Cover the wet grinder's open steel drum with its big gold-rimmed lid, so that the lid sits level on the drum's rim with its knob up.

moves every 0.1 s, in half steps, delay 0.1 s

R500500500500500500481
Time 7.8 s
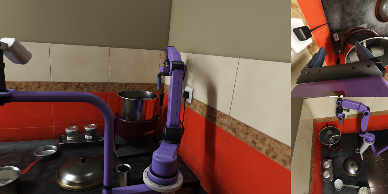C514 R535558544500600500404500472094e536519479

R489500495
R473502484
R454506473503500501500
R440512463504500502500
R425518456504500502500
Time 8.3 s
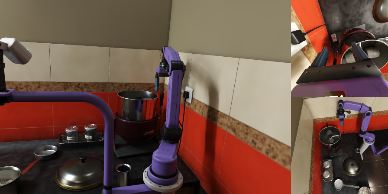C514 R526559538499600502404500472075e533518472

R417524450506500501500
R412532446508500502500
R413536444507500503500
R414540446507500503500
R415542448509500503500
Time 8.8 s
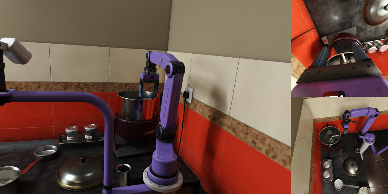C514 R502568524498600509404501472075e531519458

R417544450509500503500
R417546450508500504500
R419548450508500504500
R419550450509500503500
R420552452509500503500
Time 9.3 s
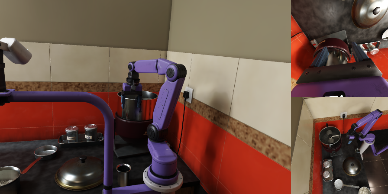C514 R479581509495598518404501472075e530521452

R420554452508500504500
R420556452508500504500e472496519
R423558452508500502500
R424560454508500502500
R424562457508500504500
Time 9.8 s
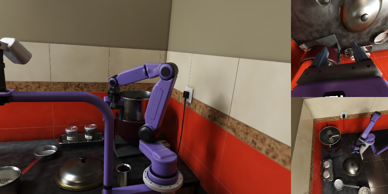C514 R458597496493596526404501472075e520520456

R424564457508500504500
R427566457507500503500
R429570461505500504500
R431574464504500502500
R438572471504500502500
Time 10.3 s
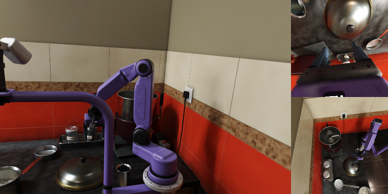C514 R438617485491594532404501472075e493519457

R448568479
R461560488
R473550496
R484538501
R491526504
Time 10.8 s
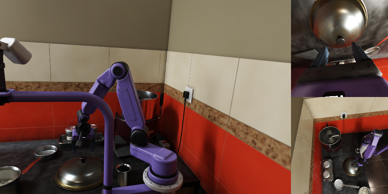C514 R428632482491594533404500472075e472523458

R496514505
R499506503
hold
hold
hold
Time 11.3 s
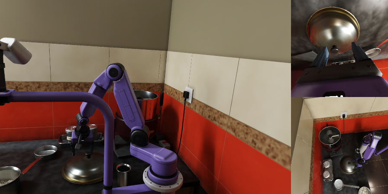C514 R427634482490594533404500472075e470524458

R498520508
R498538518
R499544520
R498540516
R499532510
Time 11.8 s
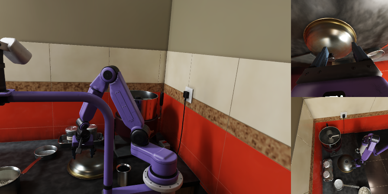C514 R427643486490594533404500472075e462529462

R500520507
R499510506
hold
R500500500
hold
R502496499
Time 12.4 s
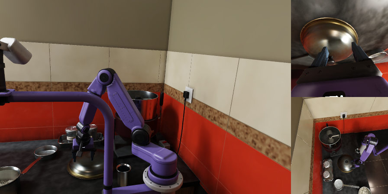C514 R427646487490594533404500472075e460531464

R503482493
R504466488
R505450485
R509444492
R519460526
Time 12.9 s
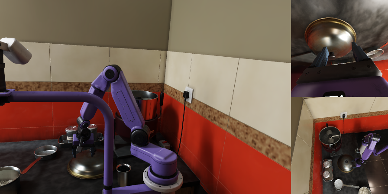C514 R428636485490594533404500472075e469525460

R531480566
R535496587
R532506585
R518526564
R505542540
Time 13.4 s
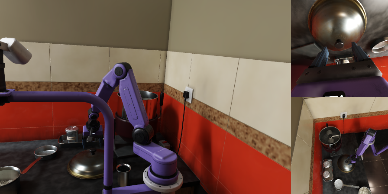C514 R436636504490594533404500472075e474525471

R498546523
R495540515
R497530509
R497520507
R497510502
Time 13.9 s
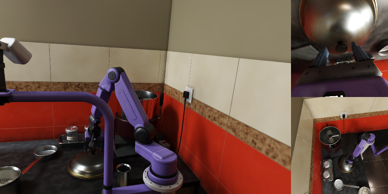C514 R435645508490594533404500472075e467531477

hold
hold
R501500502500500500460
R501500502500500500460
R500500500500500500460
R500500500500500500460
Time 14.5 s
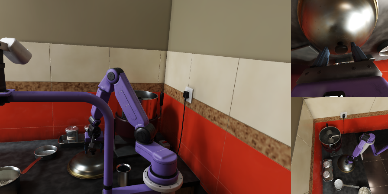C514 R435646508490594533404500472041e467531478

R500500500500500500490
R500500500500500500490
R500500500500500500490
hold
R500498500
R500486500
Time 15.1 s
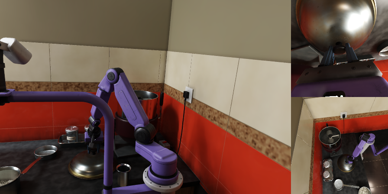C514 R435646508490594533404500472038e467531478

R499468498
R494448494
R492428491
R493410493
R494400494
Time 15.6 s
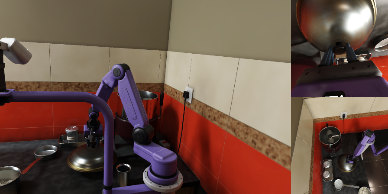C514 R434630507491594533404500472038e477524470

R495396496
R497394499
R500394500
R501396502
R499396503
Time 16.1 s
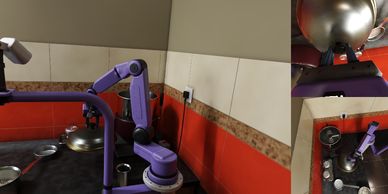C514 R433601506491594532404500472038e494519462

R498396501
R500396500500500500500
R501394502
R502394503
R503396505500500500500
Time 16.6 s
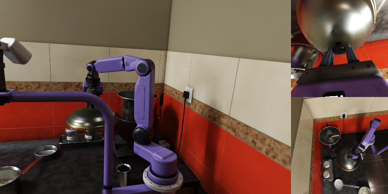C514 R434572507491594532404500472038e500518459

R509398511
R519402521498500501500
R532412538
R546426551500502500500
R556444564499502498500
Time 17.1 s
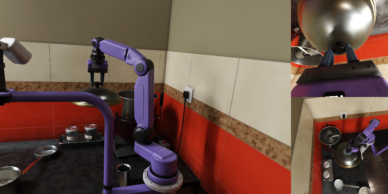C514 R441547514491595530404500472038e498518463

R563462571
R568480575498500501500
R571490575
R570496578499500498500
R569498576
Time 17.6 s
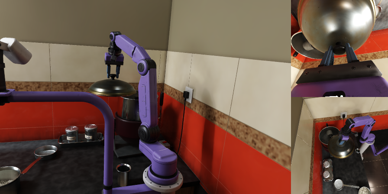C514 R459542535491596528404500472038e502519473

R571498575499502498500
R571498575
R571502575497500499500
R569506576
R564510568
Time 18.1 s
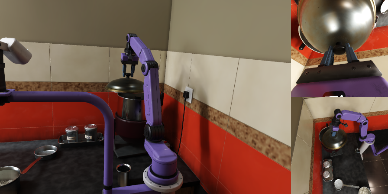C514 R479543556492596526404500472038e506522488

R556514559
R545516550
R536516541
R526514528
R519510518
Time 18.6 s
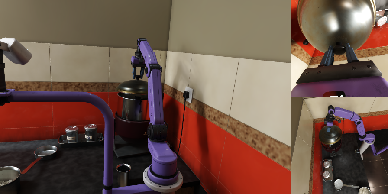C514 R491547569492596526404500472038e511525497

R508504509
hold
hold
hold
R498512497497500499500
R498524497
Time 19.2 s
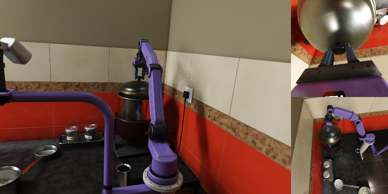C514 R492549570492596526404500472038e511526498

R498522497499500498500
R499514498
R498506504
R497500507501500502500
R497500509
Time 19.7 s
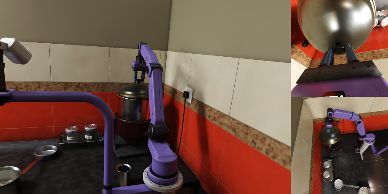C514 R491553571493596525404500472038e511525496

R498500508503500501500
R499502503506500501500
R502506499508500502500
R501510494
R502510492503500501500
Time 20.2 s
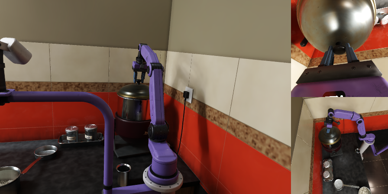C514 R491554571492595530404500472038e512523493

R503506493
R501502494500500500500
R501502497
hold
R501504497499500498537
hold
R499502498
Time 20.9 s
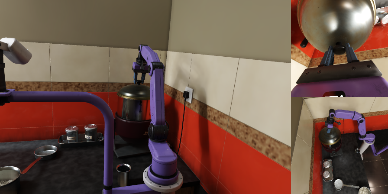C514 R491555570491595531404500472038e513523491

hold
R500500500500500500500
hold
R502498499
R503480491
R507458481
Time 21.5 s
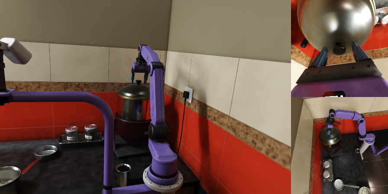C514 R491554570491595530404500472075e513523491

R509442466
R513436453
R518440443
R518454440
R515468450
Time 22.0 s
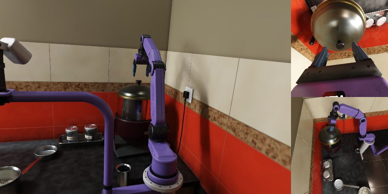C514 R495539558491595531404500472075e515520484

R511480462
R507490478
hold
hold
hold
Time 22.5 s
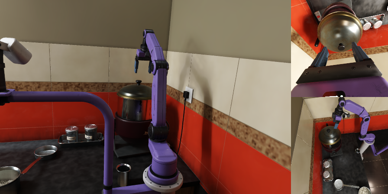C514 R497535551491595530404500472075e516519480

hold
hold
hold
hold
hold
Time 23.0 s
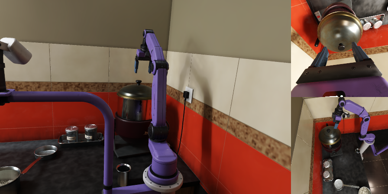C514 R497535551491595530404500472075e516520480

hold
hold
hold
hold
hold
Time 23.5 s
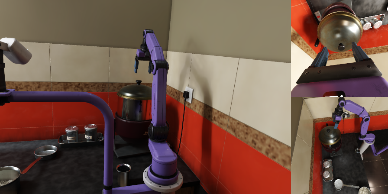C514 R497535551491595530404500472075e516520480

done
